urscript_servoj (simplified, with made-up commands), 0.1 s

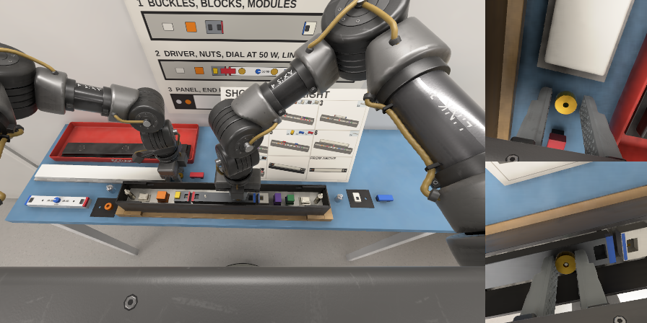R joints 99 -10 -121 111 -56 -3 29, 369 12 925, 0 0 -100, -4 -100 0, 20. L joints 89 27 -122 103 -58 -8 73, 471 215 863, -1 0 -100, 100 -2 0, 31. Torso joints 814. Base. Head 0 57. Camera 120 0 1496, 54 0 -84, 0 -100 0
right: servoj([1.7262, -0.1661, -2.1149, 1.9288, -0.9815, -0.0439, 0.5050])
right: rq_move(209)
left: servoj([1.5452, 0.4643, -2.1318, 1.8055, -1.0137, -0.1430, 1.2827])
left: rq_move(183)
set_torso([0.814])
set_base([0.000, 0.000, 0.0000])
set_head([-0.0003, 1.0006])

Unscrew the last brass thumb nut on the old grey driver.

right: servoj([1.7468, -0.1783, -2.1381, 1.9300, -0.9491, -0.0325, 0.0246])
right: rq_move(228)
left: servoj([1.5471, 0.4658, -2.1312, 1.8074, -1.0147, -0.1418, 1.2832])
